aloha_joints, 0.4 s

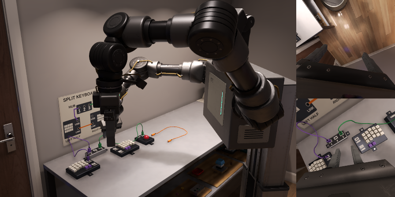R joints 93 26 -123 83 -77 -20 37, 605 -379 148, 22 -47 -85, -92 -40 -1, 34. L joints 143 29 -138 88 -78 45 134, 534 349 494, 0 0 -100, 0 100 0, 110. Torso joints 826. Base. Camera 487 1058 816, -7 -95 -30, -100 7 0
[2.499, 0.504, -2.403, 1.529, -1.353, 0.788, 2.339, 1.00, 1.628, 0.455, -2.144, 1.451, -1.337, -0.341, 0.642, 0.30, 0.826, 0.000, 0.000, 0.000]

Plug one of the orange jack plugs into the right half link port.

[2.501, 0.505, -2.403, 1.530, -1.353, 0.788, 2.339, 1.00, 1.729, 0.876, -2.065, 1.638, -1.305, -0.075, 0.694, 0.38, 0.826, 0.000, 0.000, 0.000]
